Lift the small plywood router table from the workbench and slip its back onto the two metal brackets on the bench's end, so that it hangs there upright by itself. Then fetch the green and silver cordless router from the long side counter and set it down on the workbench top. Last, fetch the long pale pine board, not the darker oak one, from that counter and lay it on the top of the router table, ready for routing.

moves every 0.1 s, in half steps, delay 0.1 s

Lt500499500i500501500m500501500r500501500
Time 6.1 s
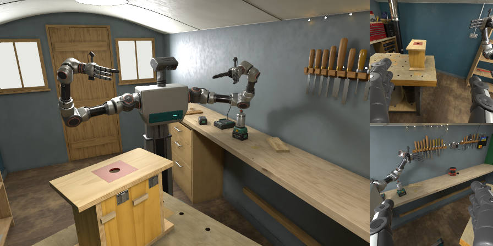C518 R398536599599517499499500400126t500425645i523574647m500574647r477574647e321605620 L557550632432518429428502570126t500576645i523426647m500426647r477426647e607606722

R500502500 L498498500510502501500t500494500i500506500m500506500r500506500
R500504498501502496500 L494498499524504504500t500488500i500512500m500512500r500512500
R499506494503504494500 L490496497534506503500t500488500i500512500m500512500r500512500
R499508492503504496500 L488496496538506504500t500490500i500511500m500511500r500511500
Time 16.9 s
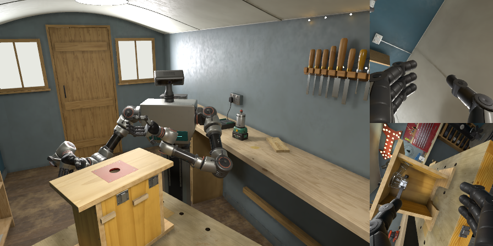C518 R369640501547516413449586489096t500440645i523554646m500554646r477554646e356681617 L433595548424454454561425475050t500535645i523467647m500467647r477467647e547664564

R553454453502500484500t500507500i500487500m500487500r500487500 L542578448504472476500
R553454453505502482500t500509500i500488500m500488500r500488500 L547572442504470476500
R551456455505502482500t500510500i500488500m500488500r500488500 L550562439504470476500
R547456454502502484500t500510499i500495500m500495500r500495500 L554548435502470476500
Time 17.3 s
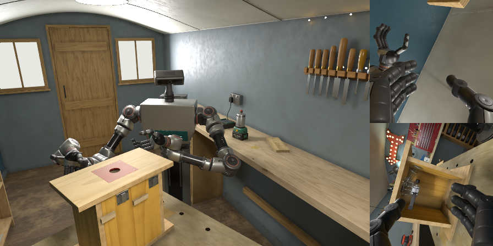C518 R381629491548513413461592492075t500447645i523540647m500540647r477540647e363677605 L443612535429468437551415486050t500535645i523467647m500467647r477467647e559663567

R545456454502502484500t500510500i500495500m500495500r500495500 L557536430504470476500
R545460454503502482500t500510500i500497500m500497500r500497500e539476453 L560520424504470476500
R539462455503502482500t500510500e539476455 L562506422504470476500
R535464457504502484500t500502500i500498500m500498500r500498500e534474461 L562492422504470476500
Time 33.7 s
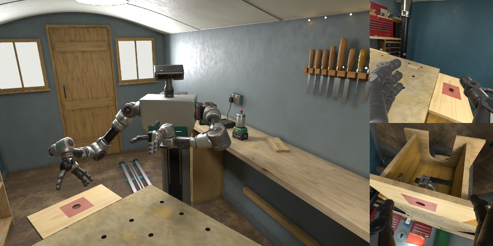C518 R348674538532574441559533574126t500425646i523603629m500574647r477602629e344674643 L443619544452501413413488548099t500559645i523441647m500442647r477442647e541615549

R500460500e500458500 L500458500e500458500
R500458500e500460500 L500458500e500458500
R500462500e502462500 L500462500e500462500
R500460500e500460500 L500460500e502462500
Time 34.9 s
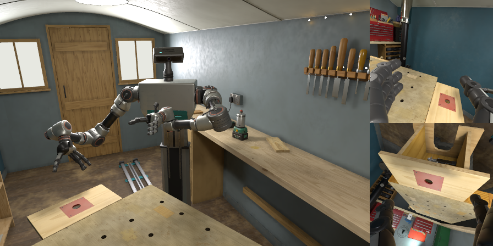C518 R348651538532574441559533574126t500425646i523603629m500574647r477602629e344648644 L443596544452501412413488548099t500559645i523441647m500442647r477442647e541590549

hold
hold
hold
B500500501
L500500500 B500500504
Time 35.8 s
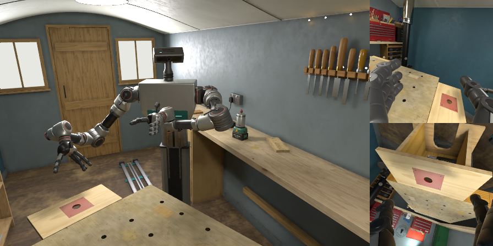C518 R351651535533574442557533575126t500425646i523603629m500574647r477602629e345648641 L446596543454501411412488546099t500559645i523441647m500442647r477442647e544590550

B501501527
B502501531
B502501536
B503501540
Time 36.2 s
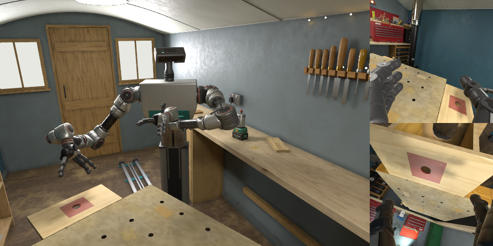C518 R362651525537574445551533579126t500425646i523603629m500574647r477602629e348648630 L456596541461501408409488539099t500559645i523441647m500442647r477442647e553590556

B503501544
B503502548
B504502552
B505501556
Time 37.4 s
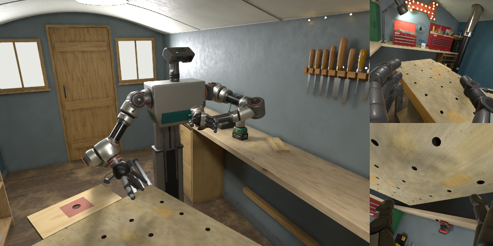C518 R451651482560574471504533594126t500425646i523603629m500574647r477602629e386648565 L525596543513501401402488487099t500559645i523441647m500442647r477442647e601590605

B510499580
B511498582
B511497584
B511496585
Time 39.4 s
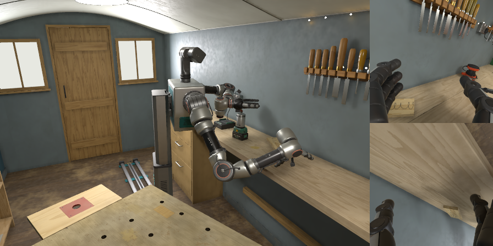C518 R648651561546574549411533532126t500425646i523603629m500574647r477602629e549648524 L612596649598501482482488402099t500559645i523441647m500442647r477442647e576590741

B501494566
B501494563
B500494559
B501495555
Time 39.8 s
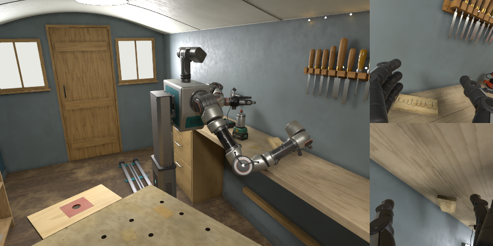C518 R661651593535575557407533514126t500425646i523603629m500574647r477602629e572648537 L608596672600501502502488401099t500559645i523441647m500442647r477442647e554590755

B500496552
B499497548
B500497544
B500497540
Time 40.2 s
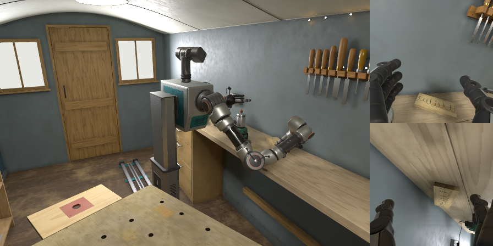C518 R666651619525575562406533499126t500425646i523603629m500574647r477602629e587648550 L601596689598501518518488402099t500559645i523441647m500442647r477442647e535590762

B500497536
B500498531
B499499527
B499499522
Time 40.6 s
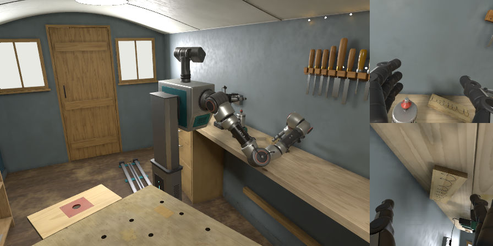C518 R667651638518574564406533488126t500425646i523603629m500574647r477602629e596648560 L595596701596501529529488405099t500559645i523441647m500442647r477442647e521590766

B500499518
B500499513
B500500508
B500500504
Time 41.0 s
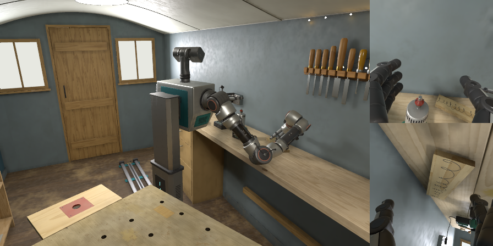C518 R666651648515574565407533483126t500425646i523603629m500574647r477602629e600648566 L591596706594501534534488407099t500559645i523441647m500442647r477442647e513590767

hold
hold
hold
hold
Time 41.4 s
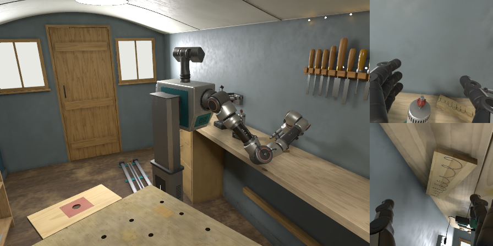C518 R666651649514574565407533482126t500425646i523603629m500574647r477602629e601648567 L590596707594501535535488407099t500559645i523441647m500442647r477442647e512590767

R495498507492508511500t500501499m500498500 L488534502504504503500
R488494514485514520500t500505499m500495500 L473568502505506505500
R484492524483516520500m500495500 L461584502505506507500
R487494534485516520500t500504500m500495500 L455588501505506507500
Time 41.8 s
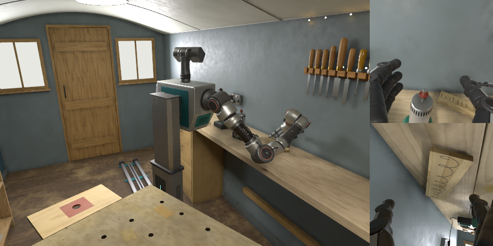C518 R665650651512579561404525486126t500427645i523603629m500572647r477602629e604646569 L588603707594502533533491406099t500559645i523441647m500442647r477442647e510593768

R488504551485516522500t500502501m500496501r500500501 L454588497507508507500
R491516563485516522500t500508502i500497502m500487503r500498502 L460586496507508507500
R494528564485514520500t500501500i500499500m500498500r500500501 L486576502505506507500
R496532554487512518500t500505501i500499501m500492501r500497502 L511560508505506507500
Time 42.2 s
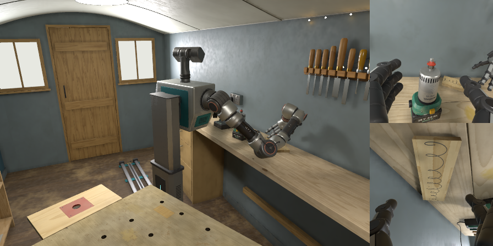C518 R662652661506587550400509496116t500431646i523602630m500565648r477602629e610643579 L578622706596505528528497404099t500559645i523441647m500442647r477442647e504602770

R498522530492508511500t500498499i500502498m500506498r500501499 L513534506
Rt500498499
R500500498
R500498498500500500500
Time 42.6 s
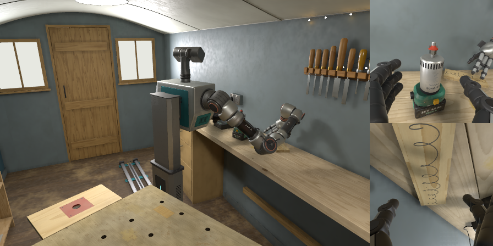C518 R662656668501590544400500502114t500433646i523601631m500564647r477601630e613643587 L580631707596507526526500403099t500559645i523441647m500442647r477442647e503604770

R500500500i500502498
Ri500502498 L502500502
hold
Ri500502498 L502500500
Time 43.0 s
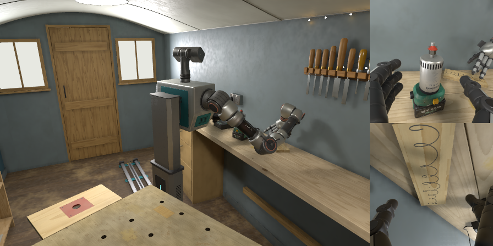C518 R662656668501590544400500502117t500432645i523598633m500567647r477602629e613643587 L579630707596507526526500403099t500559645i523441647m500442647r477442647e503604770

L504502501
Ri500503498 L506502501
L504502503
Ri500504497
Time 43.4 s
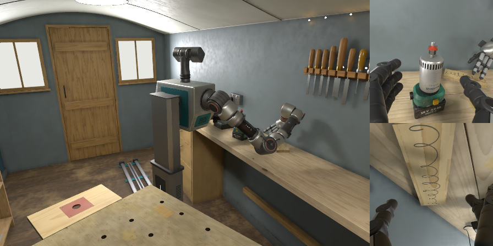C518 R662656668501590544400500502118t500431645i523596635m500567647r477602629e613643587 L580631707596507526526500403099t500559645i523441647m500442647r477442647e503604770

Ri500505496
hold
R500508502 L514506502t500496500i500504500m500504500r500504500
R499528508 L549520513r500505500
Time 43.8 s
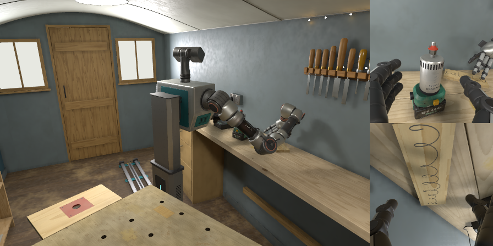C518 R662656668501590544400500502118t500431645i523601630m500567647r477602629e613643587 L580631708596507526526500403099t500559645i523441647m500442647r477442647e502604770

R500544512 L578532522i500504500m500504500
R502550514 L590536524t500499500i500499500m500501500r500501500
R502548514t500505500m500496500 L588534523t500493500i500502500m500503500r500502500e531492482
R500542512m500495500 L578532520t500499500m500501500r500501500
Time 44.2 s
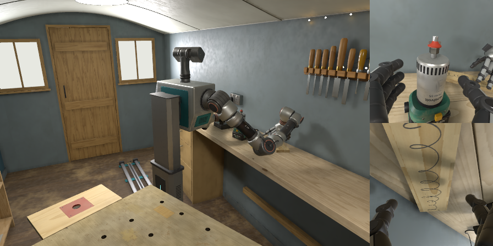C518 R662664670501590543400500502118t500431645i523602629m500567647r477602629e611645588 L595637712596507526526500403092t500556645i523445647m500446647r477446647e506604768

R499536510 L566528518t500497500m500502500r500503500
R499528508t500503501i500499501m500494501r500499501 L551522514t500502500i500501500r500501500
R499522506t500498500i500500499m500499500r500501500 L539516510t500496500i500505500m500506500r500506500
R501516506t500503500i500500499m500495500 L529512506t500491500i500511500m500512500r500511500
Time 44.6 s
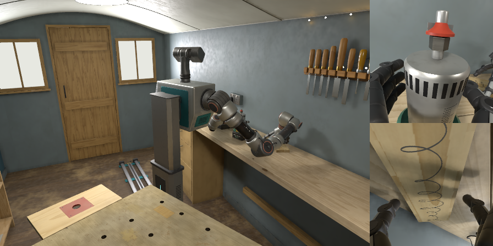C518 R662672673501590543400500502107t500436645i523602629m500561647r477602629e609647589 L609643716596507526526500403088t500553645i523446647m500447647r477448647e512604764

R501510504t500509499i500501499m500491499 L521508505t500489500i500511500m500512500r500512500
R500504500t500511499m500489499 Li500511500m500512500r500512500
Rt500510500m500496500 Lt500494500i500512500m500512500r500512500
R500500500t500507500m500496500 Lt500495500i500512500m500512500r500512500
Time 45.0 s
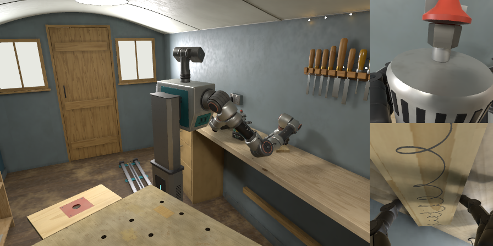C518 R662675673501590544400500502092t500442645i523603628m500552646r477601630e608647589 L614644717596507526526500403068t500545645i523457647m500459647r477460647e513604763

Rt500501501i500497502m500489500r500500499 Lt500494500i500512500m500512500r500512500
Rt500510501i500494505m500474498r500498502 Lt500491500i500512500m500512500r500512500
Rt500520500i500494505m500461494r500495504 Lt500489500i500513500m500512500r500512500
R500500500t500523500i500494505m500465495r500494505 Lt500488500i500513500m500512500r500512500
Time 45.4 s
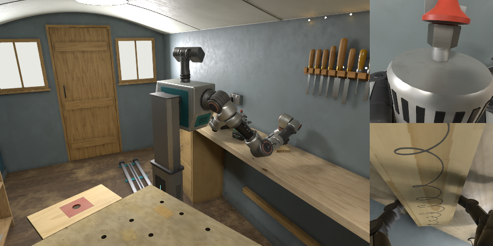C518 R662675673501590544400500502086t500445645i523600631m500548646r477599632e608648589 L614644717596507526526500403048t500539645i523471647m500473647r477473647e513604763

Rt500526499i500494505m500466494r500493505 Lt500501500i500513500m500512500r500511500
Rt500522499i500493505m500471495r500493505 Lt500495498i500502499m500502499r500501499
Rt500519499i500493504m500475496 Lt500496498i500498499m500498499
Rt500516500i500493504m500478498r500494504 Lt500493498
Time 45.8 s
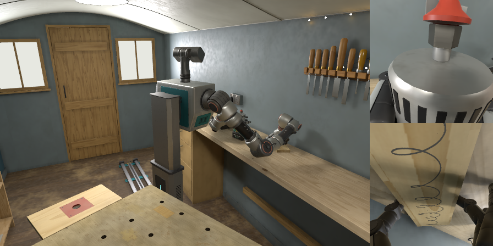C518 R662675673501590544400500502084t500445645i523593637m500546647r477592638e608648589 L614644717596507526526500403031t500533645i523484647m500485647r477485647e513604763

Rt500514500i500493504m500480498 Lt500491499i500502500m500502500r500503500
Rt500513501i500493504m500482499 Lt500494499i500505499m500505499
Rt500512501i500493504m500483499 Lt500496500m500506499
Rt500511500i500493504m500484499 Lt500497500i500505499m500505499r500504499
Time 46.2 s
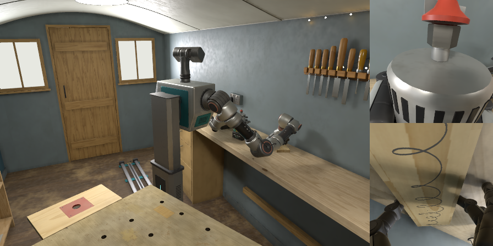C518 R662675673501590544400500502084t500445645i523587640m500547647r477586642e608647589 L614644717596507526526500403024t500525644i523482646m500483646r477484646e513604763

Ri500493504 Lt500497500
Ri500493504m500483499 Lt500496500r500504499
Rt500512501 Lt500495499m500503499
hold
Ri500495502 Lt500495499i500503499m500504499r500503499
hold
Rt500514500m500482498 Lt500494499i500504499r500504499
Ri500494503m500481498
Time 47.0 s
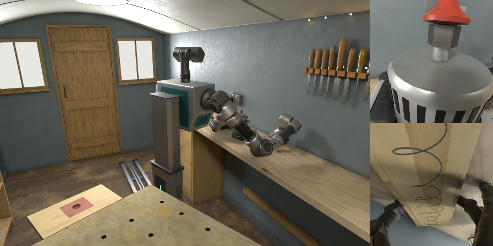C518 R662675673500590543400499502085t500445645i523584642m500547647r477586642e608647589 L614644717596507526526500403015t500521643i523487645m500488645r477489645e513604763

Rt500516500m500479498 Lt500494498i500504499m500504499r500504498
Rt500522499m500470495
Rm500468495 Lt500494499i500504499m500505499r500504499
hold
Rt500520500 Lt500494498i500505498m500505498r500504499
hold
Rm500469496 Lt500492498m500505498r500505498
Rt500519500m500470496
R500498500 L500498498
R498494500 L500494500t500493498i500505499m500505498r500505498
R496490497 L500490500
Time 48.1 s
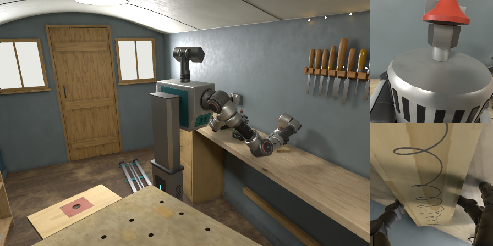C518 R662675673500590543400499502084t500446645i523583643m500547647r477586642e608647589 L614644717596507526526500403008t500516641i523490643m500491644r477492643e513604763

R496488497 L500484500
R494484497m500471496 L500478498
R492480497 L500474498
R489476494t500523499m500467494 L498470498
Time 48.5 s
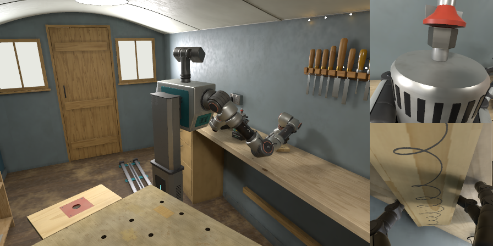C518 R661673673500590543400500502084t500446645i523578645m500547647r477586642e608647589 L614643717596506526526500403006t500515640i523491643m500492643r477493642e513604763

R487468492t500527498m500461492 L496460497
R483460489t500528498m500460491 L496452499
R480456485500504500500 L498450500
R471468463500514500500e484510469 L500460500
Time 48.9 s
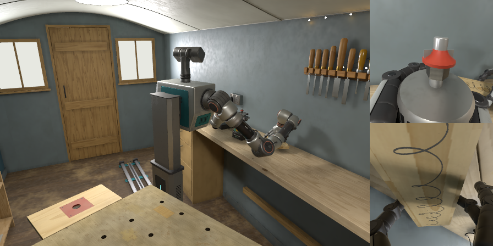C518 R659666672501590544400500502084t500446645i523578645m500547647r477586642e609646587 L614636717597505526526500403005t500516641i523492643m500493642r477494642e513600764

R459484437502524500500e464522444 L498474498t500490498i500504500m500506500r500507499
R450496418502528500500e451524422 L498482498
R445500407500526500500e444520413 L498486498
R442502404500522502500e438516414 L498486498497502504500
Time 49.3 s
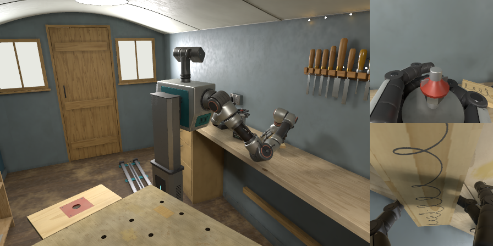C518 R651662660508590543402500518084t500446645i523578645m500547646r477586642e603650575 L614631717596506526526500403005t500515641i523496643m500493644r477495643e513597765

R442504404500520502500e432510413 Lt500489497m500508498r500506498
R443504405500518500500e426506416
R444502403500516500500e421502419 L498492500499500506500
R444502401500516502500e414498424
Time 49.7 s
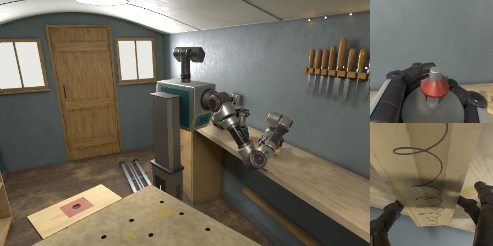C518 R639663639515590542406500533084t500446645i523578645m500547646r477586642e588652557 L615630717597505525525500403005t500516642i523498643m500493644r477495643e512596766

R444500403500516502500e409494430 L498490498
R446498401498516500500e402492437 L498492498
R448496401498516500500
R452492400500518502500 L498492500497502506500
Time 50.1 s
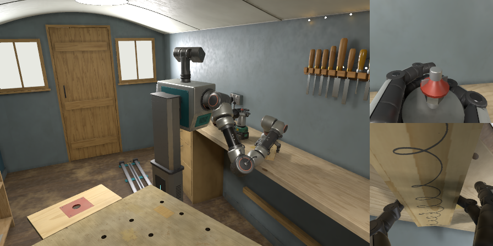C518 R628663618520590540410500544084t500446645i523578645m500547646r477586642e567651541 L615629717597505525525500403005t500516642i523498643m500493644r477495643e513596766

R455488398500518502500
R459482399500518500500 L500490500
R464474400498520500500 L500490498499500504500
R480460404498522500500 L500490498
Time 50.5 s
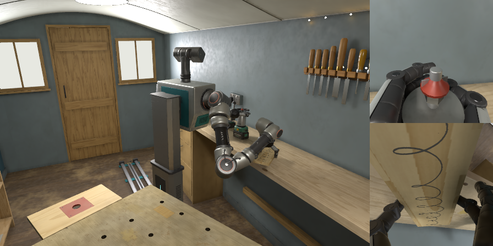C518 R619660597524590537417500556084t500446645i523578645m500547646r477586642e545648532 L615629717597506524524500403005t500516642i523498643m500493644r477495643e512595766

R497444411500524500500e472466470 L500490498
R522430435500524502500e522448451 L502488498497502506500
R544420460500524500500e570446452 L502486498
R554430478500522500500e578444453 L502486498
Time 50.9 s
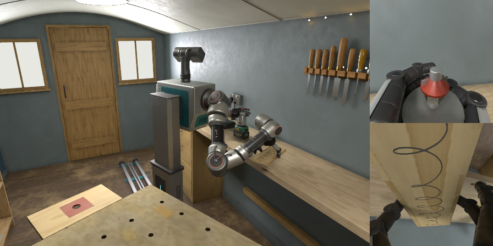C518 R618649579530590532428500569084t500446645i523578645m500547646r477586642e539639525 L616628717597505523523500403005t500516642i523498643m500493644r477495643e512595766

R549448485500518500500e564444461 L502488498
R528468490498510500500e537466479
R507486495e513490496
R498496498500502498500 L494492499499502506500t500490497m500508497
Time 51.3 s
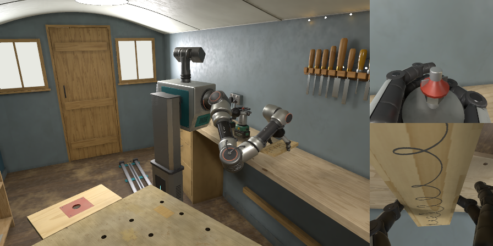C518 R628637575533590527437500578084t500446645i523578645m500547646r477586642e552629517 L617627717597505523523500403005t500516642i523498643m500493644r477495643e513594766

hold
Lt500487494m500506497r500504499
hold
L498494498
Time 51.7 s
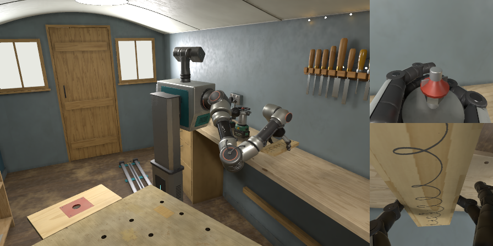C518 R628637575534590527438500578084t500446645i523578645m500547646r477586642e552629517 L617627717597506522522500402004t500515642i523498643m500494643r477495643e512593766

R494498497
Lt500489496m500505500r500506498
R494498497
hold
